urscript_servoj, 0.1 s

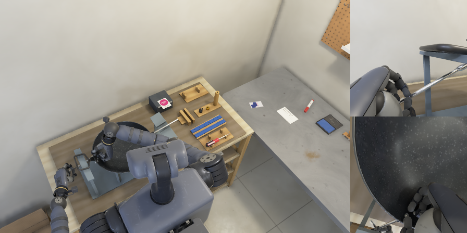R joints 51 2 -53 76 55 -87 157, 553 121 178, 14 85 -51, -17 -48 -86, 3, tips 18 34 106, 19 60 107, 6 43 74, -10 40 65, -21 39 59. L joints 3 35 -16 88 107 -14 -39, 584 240 106, 48 -61 -63, -84 -12 -52, 0, tips 17 -40 105, 19 -54 107, 7 -45 63, -10 -43 56, -22 -41 51. Torso joints 773. Base. Camera -297 180 1478, 52 -33 -78, -51 -86 2
servoj([0.8906, 0.0427, -0.9217, 1.3232, 0.9542, -1.5259, 2.7387]) # right
rq_move(247) # right
set_thumb([0.018, 0.034, 0.106]) # right
set_index([0.019, 0.060, 0.107]) # right
set_middle([0.006, 0.043, 0.074]) # right
set_ring([-0.010, 0.040, 0.065]) # right
set_little([-0.021, 0.039, 0.059]) # right
servoj([0.0589, 0.6069, -0.2741, 1.5391, 1.8634, -0.2358, -0.6765]) # left
rq_move(255) # left
set_thumb([0.017, -0.040, 0.105]) # left
set_index([0.019, -0.054, 0.107]) # left
set_middle([0.007, -0.045, 0.063]) # left
set_ring([-0.010, -0.043, 0.056]) # left
set_little([-0.022, -0.041, 0.051]) # left
set_torso([0.773])
set_base([0.000, 0.000, 0.0000])

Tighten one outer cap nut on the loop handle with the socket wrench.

servoj([0.8833, 0.0737, -0.9702, 1.3987, 0.8796, -1.4786, 2.6847]) # right
rq_move(244) # right
set_thumb([0.018, 0.033, 0.106]) # right
set_index([0.018, 0.061, 0.107]) # right
set_ring([-0.010, 0.040, 0.066]) # right
servoj([0.2371, 0.8414, -0.5959, 1.5501, 1.7835, -0.1720, -0.3064]) # left
rq_move(254) # left
set_thumb([0.021, -0.064, 0.090]) # left
set_index([0.027, -0.026, 0.076]) # left
set_ring([-0.011, -0.042, 0.056]) # left
set_little([-0.021, -0.041, 0.052]) # left
set_base([0.000, 0.000, 0.0002])
